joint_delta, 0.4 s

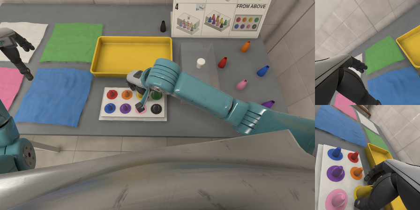R joints 32 14 -56 113 14 -81 28, 402 17 46, 0 0 -100, 82 57 0, 47, tips 15 16 125, 21 78 125, 4 78 125. L joints 29 19 6 122 14 -109 12, 481 330 183, 0 0 -100, -98 -19 0, 96, tips 15 12 123, 21 -106 124, 4 -106 125. Torso joints 334. Base. Head -9 66. Camera 118 -9 547, 40 -6 -91, -15 -99 0

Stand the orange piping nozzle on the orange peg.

R548489539559551400496504t500498500i500502500m500502500 E500500
